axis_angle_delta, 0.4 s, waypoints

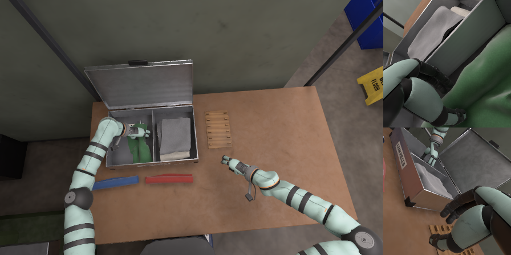R 456 -241 962, 24 24 -94, 67 66 34, 28, tips 13 19 104, 18 60 105, 3 59 105. L 637 137 879, 4 1 -100, -11 99 0, 38, tips 13 -14 105, 18 -65 106, 3 -65 105. Base. Camera 298 -72 1891, 34 -3 -94, -9 -100 0

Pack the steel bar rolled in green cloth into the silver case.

right position: 0.0 0.0 0.0; gripper: 2.8; thumb: 0.0 -0.1 0.0; index: 0.0 0.0 0.0; middle: 0.0 0.0 0.0
left position: 1.9 0.2 -0.2; rotation: 0.11 -0.99 -0.01 6.6; gripper: 3.8; thumb: -0.1 0.1 0.0; index: 0.0 0.0 0.0; middle: 0.0 0.0 0.0
base: 0.0 0.0 0.0
